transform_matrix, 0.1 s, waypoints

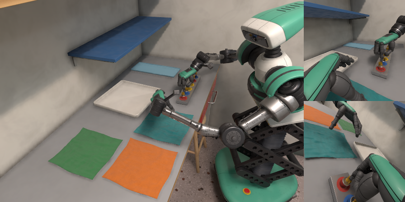R 481 -138 80, 14 19 -97, 88 43 21, 0, tips 21 44 80, 17 48 125, 6 44 74, -10 40 66, -22 39 59. L 581 34 116, -40 -54 -74, -45 82 -35, 96, tips 15 12 123, 21 -106 124, 4 -106 125, -12 -107 122, -28 -104 102. Base. Camera 582 979 760, 7 -82 -56, -100 -5 -5
right matrix: -0.462 0.875 0.143 0.481 0.881 0.434 0.188 -0.138 0.102 0.213 -0.972 0.080; gripper: 0.000; thumb: 0.021 0.044 0.080; index: 0.017 0.048 0.125; middle: 0.006 0.044 0.074; ring: -0.010 0.040 0.066; little: -0.022 0.039 0.059
left matrix: -0.796 -0.452 -0.403 0.581 -0.194 0.821 -0.538 0.034 0.574 -0.350 -0.740 0.116; gripper: 0.096; thumb: 0.015 0.012 0.123; index: 0.021 -0.106 0.124; middle: 0.004 -0.106 0.125; ring: -0.012 -0.107 0.122; little: -0.028 -0.104 0.102
base: 0.000 0.000 0.000

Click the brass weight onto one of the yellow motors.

right matrix: -0.459 0.878 0.136 0.476 0.883 0.434 0.180 -0.154 0.099 0.203 -0.974 0.080; index: 0.017 0.049 0.125; ring: -0.010 0.040 0.067
left matrix: -0.795 -0.453 -0.404 0.581 -0.194 0.821 -0.538 0.033 0.575 -0.349 -0.740 0.115
